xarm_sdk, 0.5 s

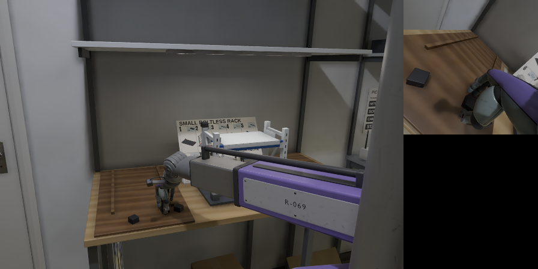R 642 430 28, 0 0 -100, 95 30 0, 40, tips 15 20 122, 21 75 123, 4 75 123, -13 75 119, -27 77 107. Base. Camera -302 411 544, 96 -12 -25, -12 -99 1
arm.set_servo_cartesian([641.6, 430.1, 28.3, -179.8, -0.3, 107.7])
arm.set_gripper_position(363)
arm.move_thumb(14.8, 20.2, 121.8)
arm.move_index(21.2, 74.8, 123.0)
arm.move_middle(4.0, 75.0, 123.1)
arm.move_ring(-12.8, 75.3, 119.1)
arm.move_little(-27.3, 77.3, 107.2)
base.move(0.0, 0.0, 0.0)

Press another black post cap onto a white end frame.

arm.set_servo_cartesian([641.5, 430.1, 27.6, -179.8, -0.3, 107.7])
arm.set_gripper_position(226)
arm.move_thumb(14.8, 29.3, 121.8)
arm.move_index(21.2, 65.6, 123.0)
arm.move_middle(4.0, 65.7, 123.1)
arm.move_ring(-12.8, 67.2, 119.1)
arm.move_little(-27.2, 68.0, 107.3)
base.move(-0.2, 0.2, 0.0)
